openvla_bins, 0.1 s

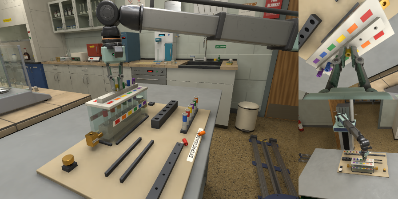R -118 -51 582, 3 94 33, -91 16 -37, 13. Base. Camera 1193, -3 -95 -32

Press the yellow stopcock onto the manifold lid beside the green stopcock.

128 128 128 128 128 128 62 128 128 128
